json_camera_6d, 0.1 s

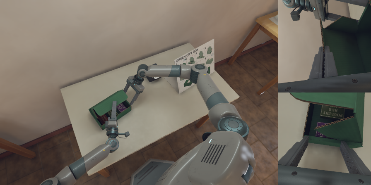R -84 45 1208, -42 71 57, -63 -68 38, 84. L -154 68 1047, -1 -86 51, -5 51 86, 2. Base. Camera 1149, 4 -52 -85
{"right": {"position": [-0.084, 0.045, 1.208], "rotation": [-0.655, 0.202, -0.728, -0.629, -0.679, 0.378], "gripper": 0.084}, "left": {"position": [-0.154, 0.068, 1.047], "rotation": [0.999, 0.014, 0.049, -0.049, 0.505, 0.861], "gripper": 0.002}, "base": [0.000, 0.000, 0.000]}

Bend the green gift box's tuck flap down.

{"right": {"position": [-0.083, 0.053, 1.218], "rotation": [-0.666, 0.214, -0.714, -0.628, -0.677, 0.383], "gripper": 0.084}, "left": {"position": [-0.157, 0.075, 1.064], "rotation": [0.967, 0.087, 0.240, -0.255, 0.256, 0.933], "gripper": 0.000}, "base": [0.000, 0.000, 0.000]}
